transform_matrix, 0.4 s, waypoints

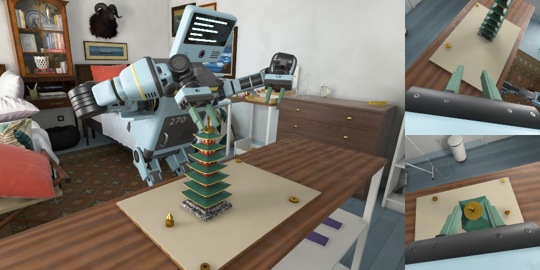R 580 -277 288, 67 0 -75, 1 -100 1, 48. L 533 122 314, 23 -63 -74, -94 -35 0, 37. Base. Camera 1113 -774 477, -72 64 -29, 66 75 2
right matrix: 0.745 0.009 0.667 0.580 0.014 -1.000 -0.001 -0.277 0.667 0.010 -0.745 0.288; gripper: 0.048
left matrix: 0.261 -0.937 0.233 0.533 -0.696 -0.350 -0.627 0.122 0.669 0.001 -0.743 0.314; gripper: 0.037
base: 0.000 0.000 0.000

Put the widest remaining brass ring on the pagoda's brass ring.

right matrix: 0.745 0.009 0.667 0.543 0.014 -1.000 -0.002 -0.274 0.667 0.011 -0.745 0.318
left matrix: 0.261 -0.937 0.233 0.532 -0.696 -0.350 -0.627 0.122 0.669 0.001 -0.743 0.314
